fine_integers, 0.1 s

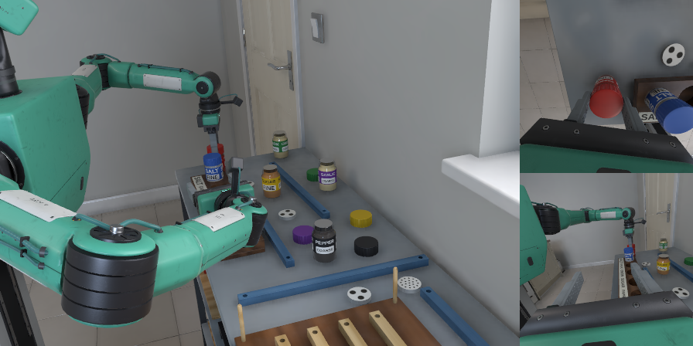R 444 19 201, -37 93 -1, 93 37 -1, 84. L 397 568 92, 0 0 -100, 3 -100 0, 52. Base. Camera 585 -1003 639, -3 92 -38, 100 0 -9
44418,1869,20074,-9317,-13675,-9189,8355,39700,56830,9158,-31391,-443,-65,5250,0,0,0

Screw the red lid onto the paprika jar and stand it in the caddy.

44465,1970,20048,-9323,-13675,-9182,8355,39675,56967,9851,-31377,-445,-35,4286,3,2,3
